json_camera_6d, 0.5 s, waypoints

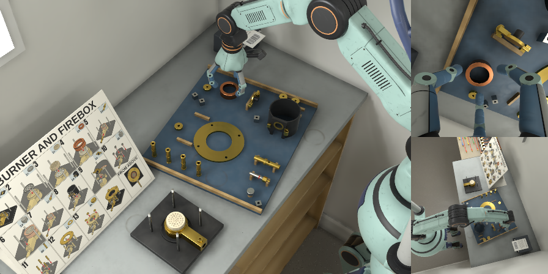R 76 -166 1640, 0 62 79, -46 70 -55, 72, tips 0 -44 146, 38 22 147, -38 22 146. Base. Camera 1229, 0 -62 -78
{"arm": {"position": [0.076, -0.166, 1.640], "rotation": [0.887, 0.363, -0.286, -0.462, 0.697, -0.549], "gripper": 0.072, "thumb": [0.000, -0.044, 0.146], "index": [0.038, 0.022, 0.147], "middle": [-0.038, 0.022, 0.146]}, "base": [0.000, 0.000, 0.000]}

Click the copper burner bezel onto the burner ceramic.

{"arm": {"position": [0.076, -0.149, 1.662], "rotation": [0.887, 0.364, -0.285, -0.462, 0.697, -0.548], "gripper": 0.070, "thumb": [0.000, -0.042, 0.144], "index": [0.036, 0.021, 0.144], "middle": [-0.036, 0.021, 0.143]}, "base": [0.000, 0.000, 0.000]}
